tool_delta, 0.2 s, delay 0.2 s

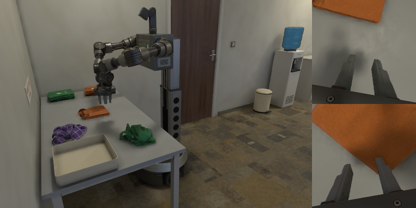R -454 604 1635, 3 100 -4, -99 3 11, 40. L -368 522 1434, -13 97 23, 89 1 47, 28. Base. Camera 1454, -1 36 93, 100 2 0

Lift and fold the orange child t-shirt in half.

R513489510499498466500 L500500500 B500500500
